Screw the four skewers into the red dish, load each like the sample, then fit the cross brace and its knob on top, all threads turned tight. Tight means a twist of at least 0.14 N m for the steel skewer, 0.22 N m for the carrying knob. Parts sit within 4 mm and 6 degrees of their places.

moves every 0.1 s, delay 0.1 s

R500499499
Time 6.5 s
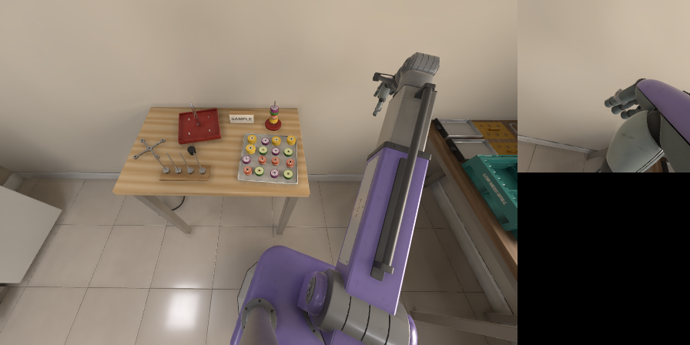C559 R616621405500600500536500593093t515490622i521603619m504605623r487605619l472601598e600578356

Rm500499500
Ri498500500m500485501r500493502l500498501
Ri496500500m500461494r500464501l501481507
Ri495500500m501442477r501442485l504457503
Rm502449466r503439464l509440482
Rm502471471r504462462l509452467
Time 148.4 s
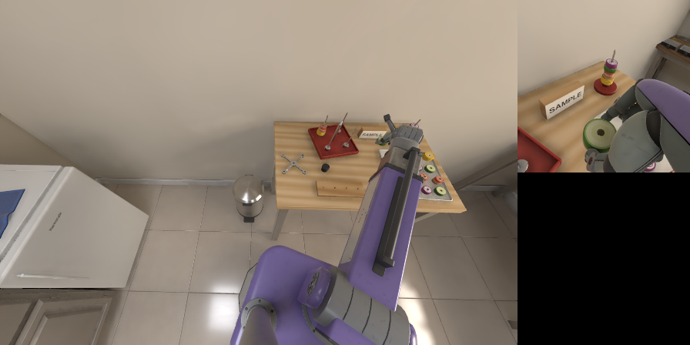C559 R629654393485590541594500534017t515524622i515579623m507532577r492529569l483531561e602612335

R456484537500506500500
R456486537501506500500
R455487538501506500500
R455488538501505500500
R455490538500505500500
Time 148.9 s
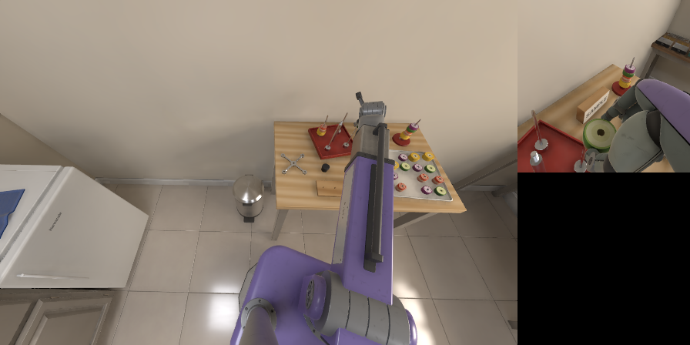C559 R609648410489590542597500525017t515524622i515579623m507532577r492529569l483531561e582606354

R455494538500505501500
R455497538500505501500
R458502535500504500500
R464509530501503500500
R474515522
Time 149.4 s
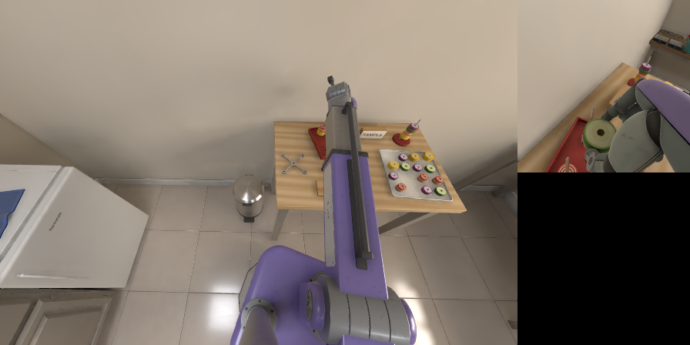C559 R587649429493590543598500517017t515524622i515579623m507532577r492529569l483531561e563606373

R485518512500501501500
R494514504
R499508500
hold
hold
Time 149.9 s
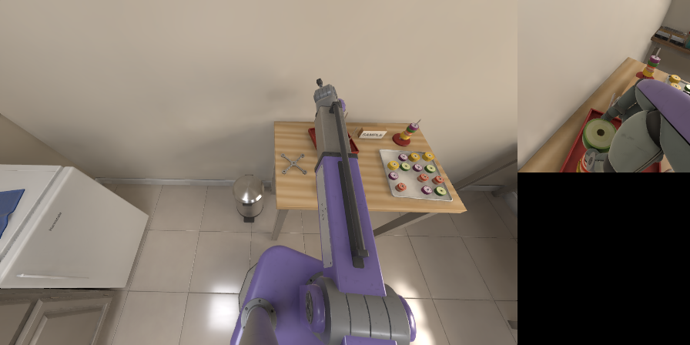C559 R584654431493590543599500517017t515524622i515579623m507532577r492529569l483531561e559611376

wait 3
R501498498
hold
R501498498
hold
hold
R501501499
R502504499
R502508499
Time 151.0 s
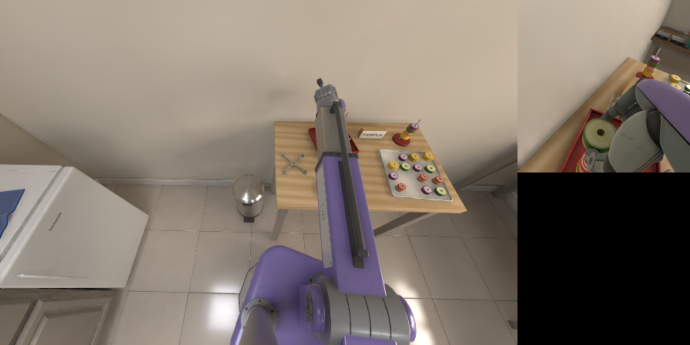C559 R585655431492590543599500517017t515524622i515579623m507532577r492529569l483531561e559612376

R501512499
R500519498
R500526498
R501531498
R501532499
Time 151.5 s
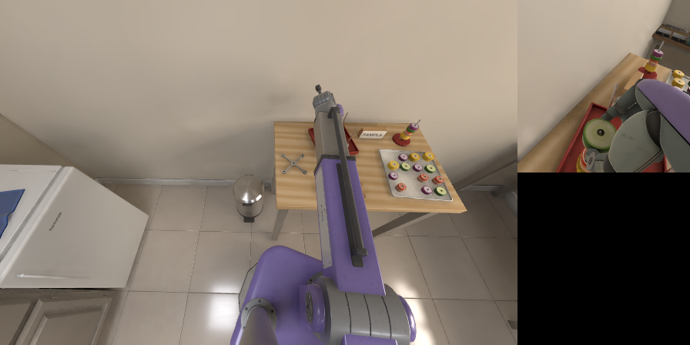C559 R585666431492590543599500517017t515524622i515579623m507532577r492529569l483531561e559621376

R501528499500501500500
R500521499
R500510499
R501503498
hold
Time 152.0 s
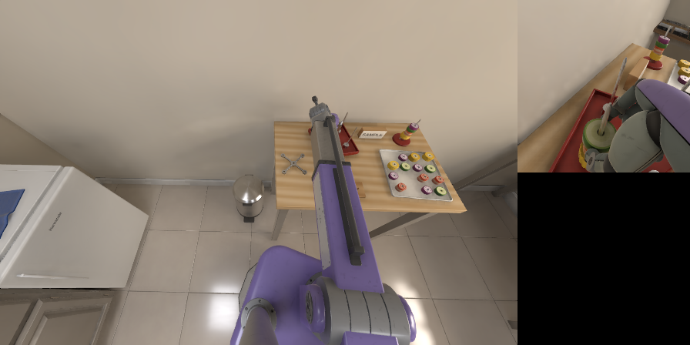C559 R585675431493590543599500516017t515524622i515579623m507532577r492529569l483531561e559629377

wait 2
Rt500502500i500498500
R500497499t499500500i500501500r500501500
Rt500499500r500501500
R501497499i500501500r500499500
R503498499t501499500i500501500r500499500
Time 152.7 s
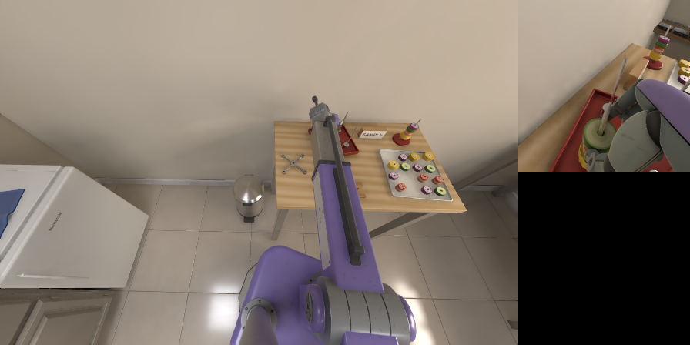C559 R585674431493590543599500516018t514523622i515580623m507532577r492530570l483531561e559628377

R504496499t500498500i500501500
R503488497t500496500i500502500m500501502r500500501l500500502
R502477495i500501500
R503463491500499500500t500496500i500499500m500501503r500501502l499500502
R506452489t501495500i500499500m500501505r499501503l499501504
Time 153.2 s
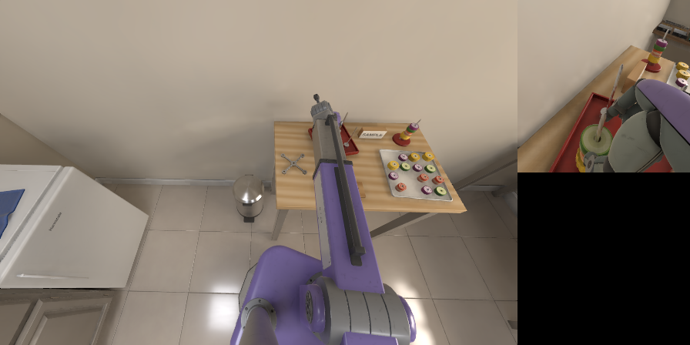C559 R586669430493590543599500516023t515519622i515582623m507533578r492529571l483531562e560621375

R513447483499498500500m500501505l499501504
R521450477t500499500i499501500m500503507r499502505l500501507
R532461470498499499500i500498500
R540471466498498499500t500504500i500497500m500501502r500501502l500500503
R545484464t500501500i500502500m500501501r500500501l500500502
